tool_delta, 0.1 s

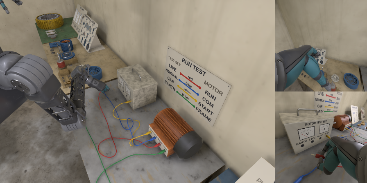R -226 767 917, 21 89 39, 88 0 -48, 2, tips 18 34 107, 18 56 108, 7 45 63, -10 43 56. L -751 279 1121, 51 86 7, -24 22 -95, 96, tips 15 12 123, 21 -106 124, 4 -106 125, -13 -107 122. Base. Camera 840, 0 65 76, 100 0 0

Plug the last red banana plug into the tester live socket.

R496511502491500517498t501505498i501495498m500500500r500500500 L500500500 B500500500
